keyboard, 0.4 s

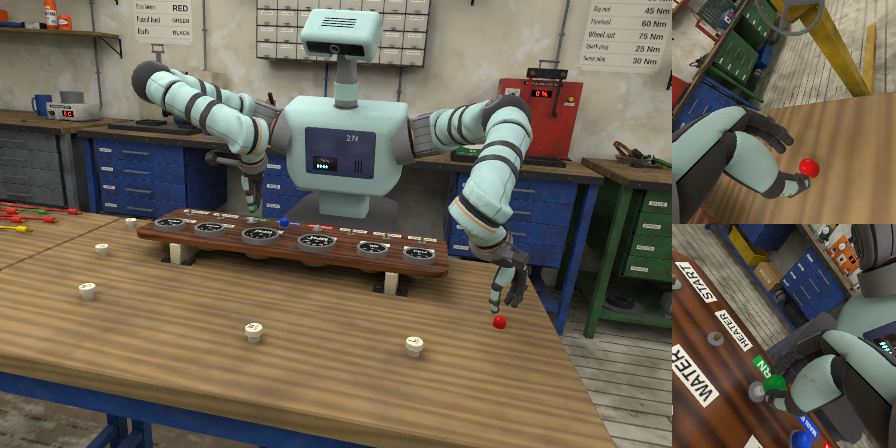R -181 291 1016, 0 100 0, 4 0 100, 14, tips 11 26 104, 20 52 105, 5 52 105. L 309 345 689, 0 100 0, -79 0 -61, 35, tips 12 -16 104, 20 -63 106, 5 -63 105. Base. Camera 390, 2 30 95, 100 -6 0

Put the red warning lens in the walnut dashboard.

R> f16 i1 x13 thumb 1 0 0 L> a2 f26 w1
